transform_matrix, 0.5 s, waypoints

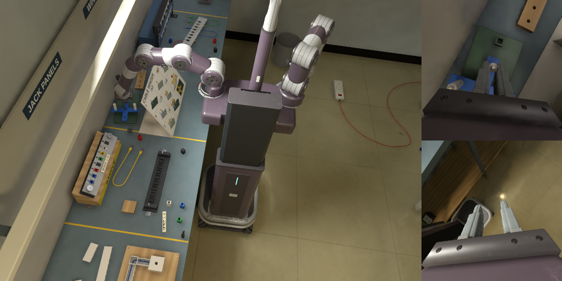R 304 -186 193, 34 37 -87, 73 -68 -1, 36. L 159 677 80, 47 17 -87, 32 -95 -1, 14. Base. Camera -1091 140 1553, 57 1 -82, 11 -99 6
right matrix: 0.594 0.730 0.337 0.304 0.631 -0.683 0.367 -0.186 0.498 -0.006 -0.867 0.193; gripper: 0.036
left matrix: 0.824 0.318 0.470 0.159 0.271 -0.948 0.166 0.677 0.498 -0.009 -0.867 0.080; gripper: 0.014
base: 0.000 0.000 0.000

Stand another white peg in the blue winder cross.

right matrix: 0.595 0.730 0.337 0.304 0.631 -0.683 0.368 -0.186 0.498 -0.006 -0.867 0.193
left matrix: 0.824 0.318 0.469 0.160 0.272 -0.948 0.165 0.678 0.497 -0.009 -0.867 0.074; gripper: 0.000
